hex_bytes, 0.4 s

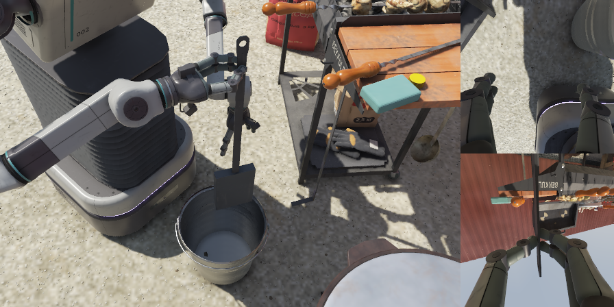R 22 548 671, 89 0 46, -46 0 89, 0, tips 0 -6 142, 12 8 145, -12 8 145. L 29 1070 926, 0 100 0, -66 0 -75, 126, tips 0 75 145, 12 -74 147, -12 -74 147. Camera 1378, 0 78 63, 100 0 0

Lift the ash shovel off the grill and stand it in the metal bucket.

80D77A5AC8BE7F280BFFF8008008008008008008008008007FF8057FC800800800000800800800800800800800800800
